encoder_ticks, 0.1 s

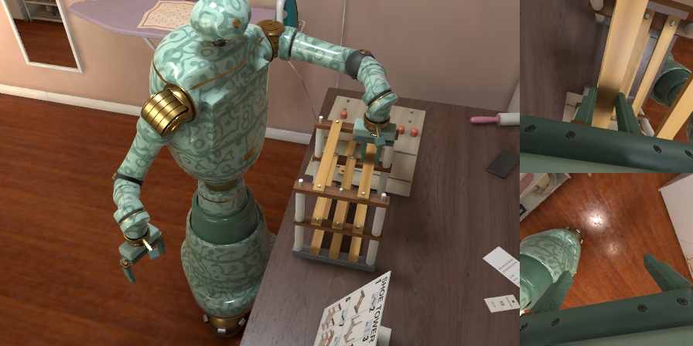R joints -24 11 56 133 141 165 74, 139 -479 120, 0 0 -100, 0 -100 0, 110. L joints 90 16 -71 77 130 -134 40, 534 77 323, 0 0 -100, -93 -36 0, 29. Torso joints 351. Base. Camera 942 -946 1305, -45 56 -70, 80 60 -3
1773,2179,2682,3563,3649,3923,2887,110,3074,2229,1245,2929,3527,519,2504,29,351,0,0,2048

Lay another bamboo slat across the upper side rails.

1773,2179,2682,3563,3649,3923,2887,110,3071,2230,1249,2928,3525,522,2500,44,351,0,0,2048
